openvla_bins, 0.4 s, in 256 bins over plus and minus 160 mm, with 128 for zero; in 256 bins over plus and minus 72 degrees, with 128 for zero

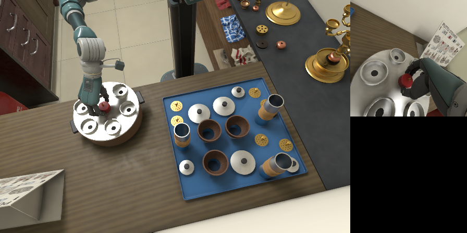R -274 -37 805, 5 42 90, -29 87 -39, 39, tips 15 17 125, 24 71 125, 6 70 125, -10 40 66, -21 39 60. Base. Camera 811, -5 -43 -90

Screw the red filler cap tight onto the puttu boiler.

128 128 128 130 144 162 59 128 135 127 127 126 128 128 126 127 128 128 128 128 128 127 128 128 128
